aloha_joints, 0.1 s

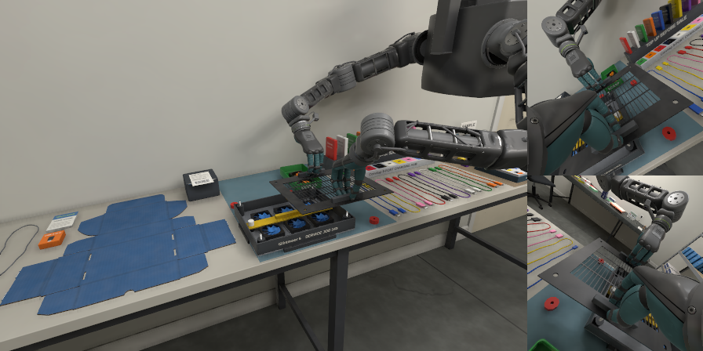R joints 72 5 -87 51 109 -62 -68, 572 82 913, 0 0 -100, -23 97 0, 7, tips 15 36 124, 21 57 126, 4 58 125, -12 57 122. L joints 27 44 -24 90 81 -80 -59, 526 278 915, 0 1 -100, -23 97 1, 7, tips 14 -35 124, 18 -56 126, 4 -57 125, -12 -57 121. Torso joints 400. Base. Camera 840 981 1292, -10 -92 -38, -99 13 -6
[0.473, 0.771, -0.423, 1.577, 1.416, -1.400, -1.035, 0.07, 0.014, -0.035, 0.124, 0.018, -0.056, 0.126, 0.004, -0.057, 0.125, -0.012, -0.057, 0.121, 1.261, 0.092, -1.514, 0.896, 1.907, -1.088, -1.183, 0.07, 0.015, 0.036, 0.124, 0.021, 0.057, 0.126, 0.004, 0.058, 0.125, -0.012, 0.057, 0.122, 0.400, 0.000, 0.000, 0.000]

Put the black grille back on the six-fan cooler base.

[0.470, 0.772, -0.422, 1.582, 1.415, -1.399, -1.031, 0.00, 0.017, -0.059, 0.114, 0.020, -0.038, 0.118, 0.004, -0.051, 0.123, -0.012, -0.053, 0.120, 1.261, 0.097, -1.516, 0.904, 1.905, -1.087, -1.178, 0.00, 0.018, 0.061, 0.114, 0.020, 0.041, 0.120, 0.004, 0.051, 0.122, -0.012, 0.053, 0.120, 0.400, 0.050, 0.010, 0.000]
